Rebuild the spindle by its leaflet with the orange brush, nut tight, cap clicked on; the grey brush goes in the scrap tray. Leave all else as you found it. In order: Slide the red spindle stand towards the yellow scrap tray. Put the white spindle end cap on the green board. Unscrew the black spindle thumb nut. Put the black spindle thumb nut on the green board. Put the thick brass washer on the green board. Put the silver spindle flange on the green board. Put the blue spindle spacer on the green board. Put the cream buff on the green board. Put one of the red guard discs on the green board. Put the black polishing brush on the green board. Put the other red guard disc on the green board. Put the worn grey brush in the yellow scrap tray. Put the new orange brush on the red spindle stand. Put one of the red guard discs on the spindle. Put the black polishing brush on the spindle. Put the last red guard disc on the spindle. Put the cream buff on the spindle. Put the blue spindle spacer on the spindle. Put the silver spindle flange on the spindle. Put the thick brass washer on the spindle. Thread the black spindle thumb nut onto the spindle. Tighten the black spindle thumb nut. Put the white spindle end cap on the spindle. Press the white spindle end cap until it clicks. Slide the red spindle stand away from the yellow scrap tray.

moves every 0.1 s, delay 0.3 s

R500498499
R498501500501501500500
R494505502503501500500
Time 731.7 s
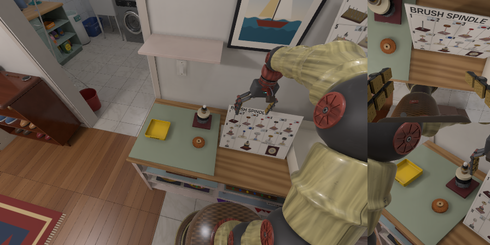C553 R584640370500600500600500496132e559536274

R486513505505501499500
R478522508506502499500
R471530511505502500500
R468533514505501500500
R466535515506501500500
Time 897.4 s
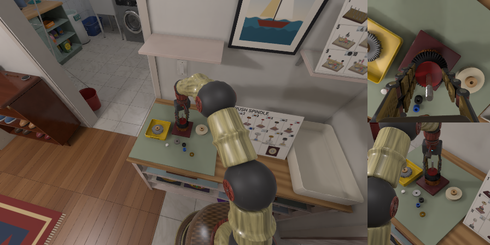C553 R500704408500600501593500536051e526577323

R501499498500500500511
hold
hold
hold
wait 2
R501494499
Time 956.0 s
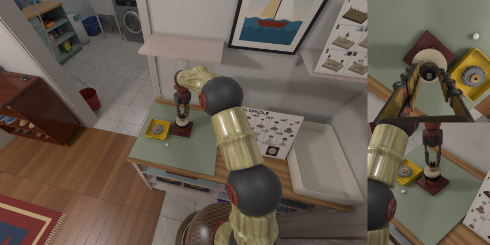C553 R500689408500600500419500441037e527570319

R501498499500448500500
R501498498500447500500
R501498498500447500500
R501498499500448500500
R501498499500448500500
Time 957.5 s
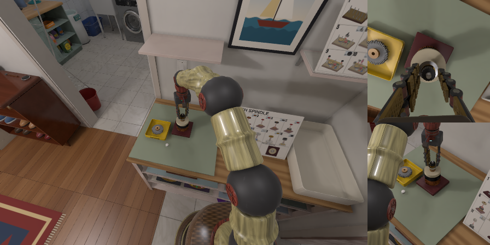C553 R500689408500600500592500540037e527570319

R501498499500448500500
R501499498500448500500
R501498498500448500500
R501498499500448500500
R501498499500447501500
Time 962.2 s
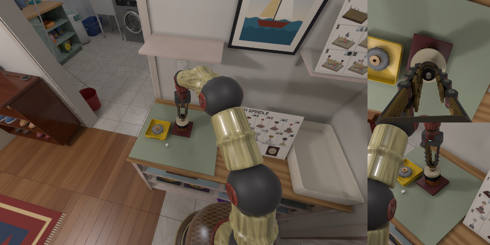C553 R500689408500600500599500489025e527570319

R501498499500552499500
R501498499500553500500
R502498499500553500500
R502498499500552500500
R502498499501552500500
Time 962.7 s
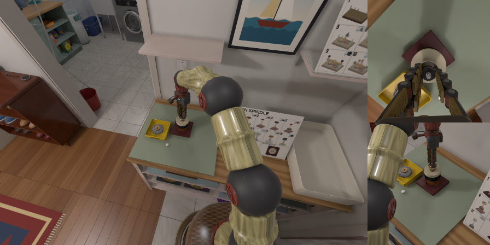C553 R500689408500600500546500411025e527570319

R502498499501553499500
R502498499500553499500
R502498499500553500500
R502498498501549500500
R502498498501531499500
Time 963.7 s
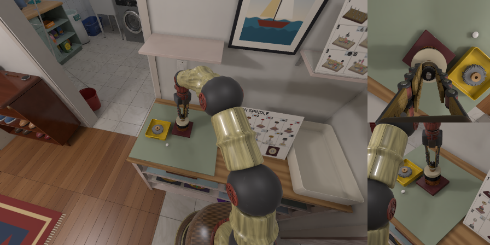C553 R500689408499600500412500452025e528570318

hold
hold
R501498499500499500500
hold
R500499499500488500500
R500499499500467500500
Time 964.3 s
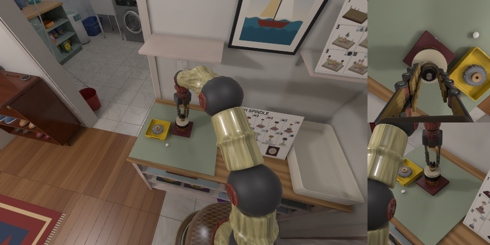C553 R500689408500600500412500452037e527570319

R501498498500452500500
R501498498500448500500
R501498498500448500500
R501498499500447500500
R501498499500447500500
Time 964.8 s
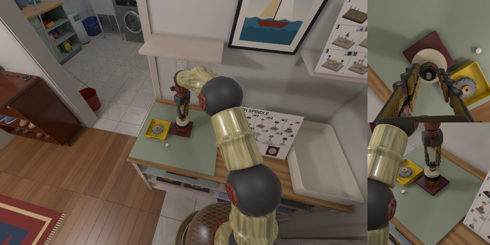C553 R500689408500600500447500415037e527570319

R501498499499447500500
R502498499499447500500
R502498499500447500500
R501498498500447500500
R501498498500448500500
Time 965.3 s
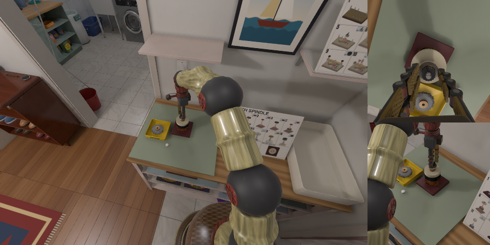C553 R500689408500600500541500409037e527570319

R501498499500448500500
R501498499500447500500
R501498499499447500500
R501498499499447500500
R501498499500447500500
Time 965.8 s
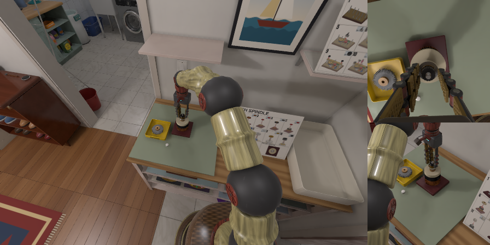C553 R500689408500600500599500484037e527570319

R501498499500447500500
R501498498500448500500
R501498499500448500500
R501498499500447500500
R501498499500447500500
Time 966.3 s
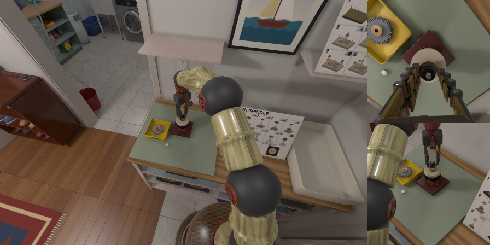C553 R500689408500600500568500573037e527570319

R501498498499447500500
R501498498499447500500
R501498499500447500500
R501498499500447501500
R501498499500448501500
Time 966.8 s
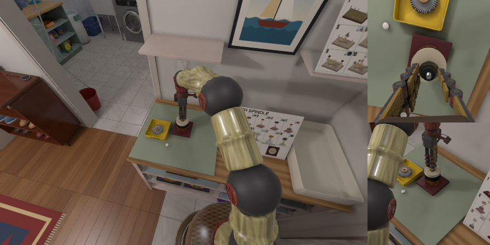C553 R500689408500600500477500597037e527570319

R501498499500448500500
R501498498500459500500
R501498498500480500500
R501498499500495500500
hold
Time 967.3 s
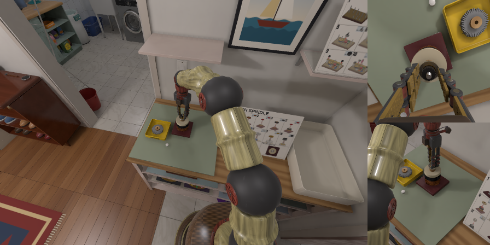C553 R500689408500600500407500536037e527570319

hold
R501499498500500500482
hold
R501498499
hold
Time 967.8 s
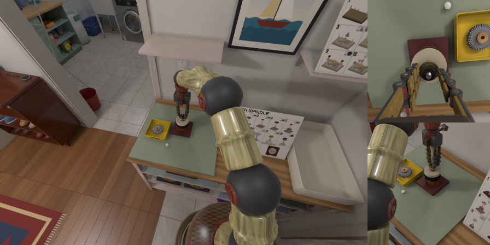C553 R500689408500600500404500527037e527570319

hold
hold
hold
hold
R502498498501512500490
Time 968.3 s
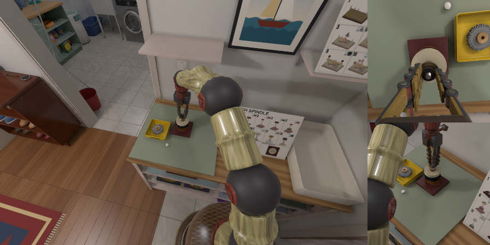C553 R500689408500600500404500527026e527570319

R502498498501533500500
R502498498500547500500
R502498498500552500500
R502498498500553500500
R502498498500553500500
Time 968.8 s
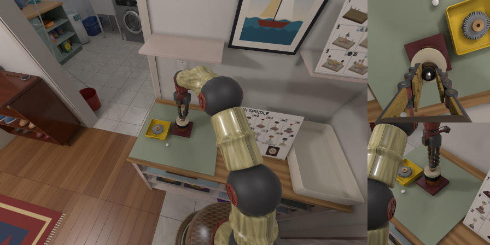C553 R500689408500600500422500563026e527570319

R502498498500553500500
R502498498501553500500
R501498498501553500500
R501498498501554500500
R501498498501554500500
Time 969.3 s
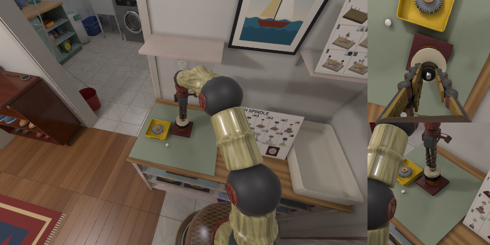C553 R500689408500600500508500600025e528570319

R501498498501553500500
R501498498501552500500
R501498498500552500500
R501498498500553500500
R501498498500553499500
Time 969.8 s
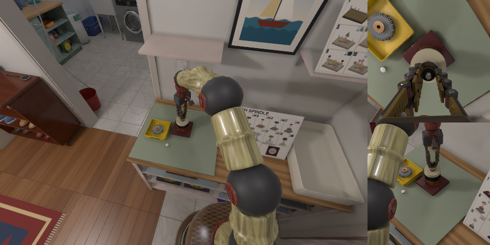C553 R500689408499600500587500549025e527570318

R501498499500552499500
R501498499500552500500
R501498499500553500500
R501498499500553499500
R501498499500553499500
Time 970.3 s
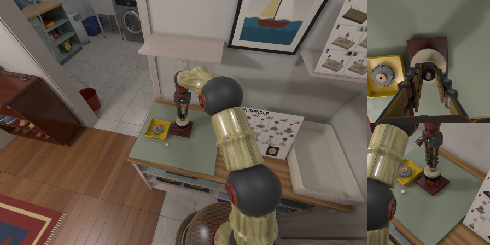C553 R500689408499600500589501455025e527570319

R501498499500553500500
R501498499500553500500
R501498499500553500500
R501498499501553500500
R501498499501553500500
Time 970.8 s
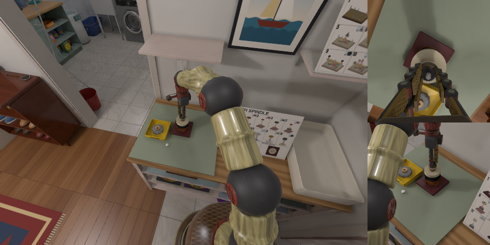C553 R500689408500600500512500401025e527570319

R501498499500553500500
R501498499500554500500
R502498499500543500500
R502498498500522500500
hold
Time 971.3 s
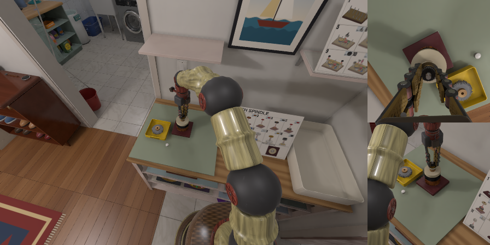C553 R500690408500600500425500434026e527570319

hold
R501498499500501499511
hold
hold
hold
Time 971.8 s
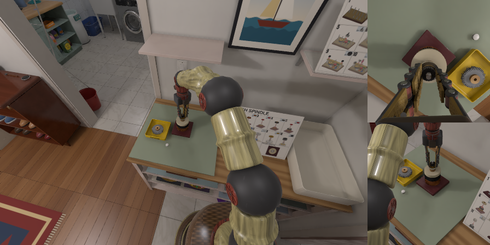C553 R500690408500600500414500449025e527570319

hold
hold
R501498498
R501495498
R501491498501497500500
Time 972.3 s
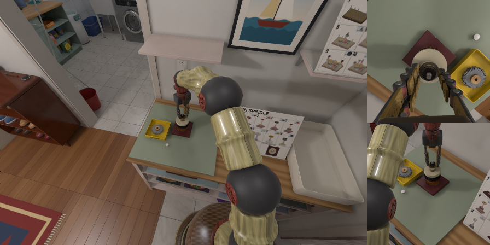C553 R500690408500600500414500449037e527571319

R501484499500482501500
R501478498500465500500
R499476496500457500500
R495480491500456500500
R489488484500456500500
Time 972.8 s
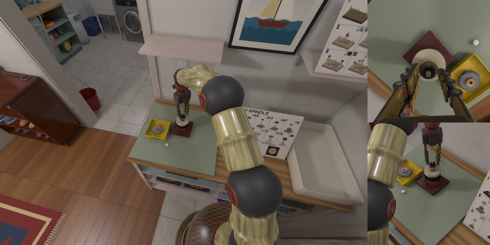C553 R500684408500600500430500428037e528568317

R483494477500455500500
R480499471499455500500
R478502469499456500500
R478508469499456500500
R479512471499456500500
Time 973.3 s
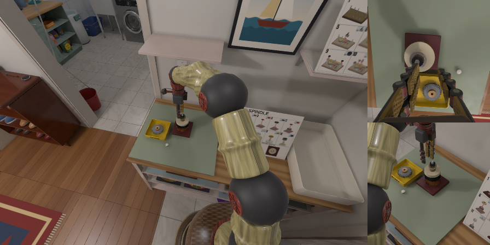C553 R493679399500600501506501400037e525562310

R481517473500456500500
R482521473500456501500
R483523474499456501500
R485525477499456500500
R487529481500456500500
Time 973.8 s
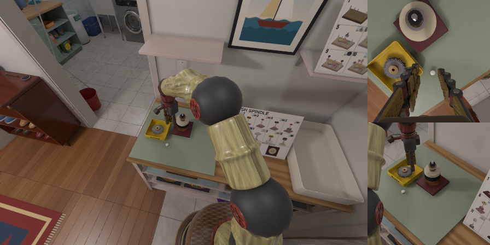C553 R481688384500600501578500437037e520560304

R490533484500456500500
R493534488499456501500
R496535492499459501500
R499531496500474501500
R500525498501490500500
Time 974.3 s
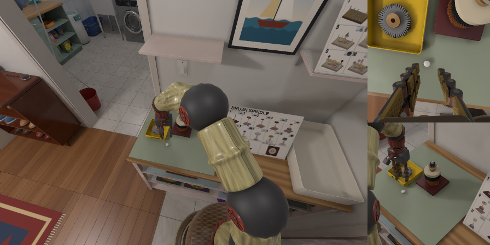C553 R475705375500600500599500514037e514566306

R501516498
R501509497
R501502499
hold
hold
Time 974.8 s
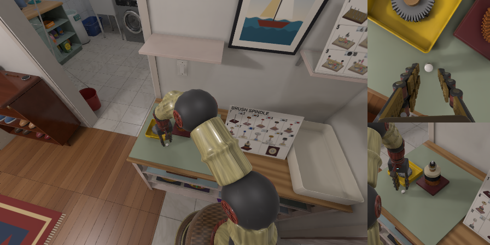C553 R474718374500600500593500537037e511573310

hold
R501507499500500500496
R501516500
R502520500
R501517501
R501510499
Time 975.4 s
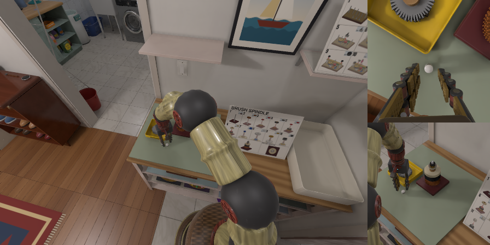C553 R474720374500600500593500537037e510576312

hold
hold
hold
hold
R501499499500500500479
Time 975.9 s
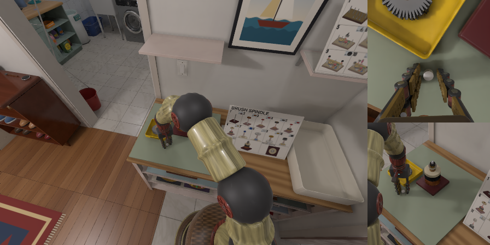C553 R474727375500600500593500537033e509579314

hold
hold
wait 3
R502498499
hold
hold
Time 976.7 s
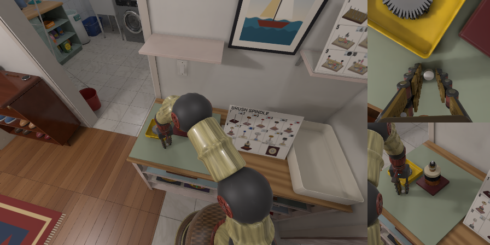C553 R474727375500600500593500537019e509579314

R500498499500500500492
R500494499
R501487499
R502475500
R502463500
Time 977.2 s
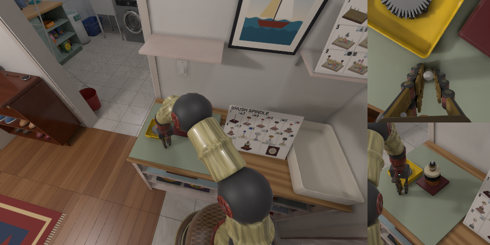C553 R474727374500600500593500537018e509579313

R504453504
R508450509
R513451515
R518454521
R521458526
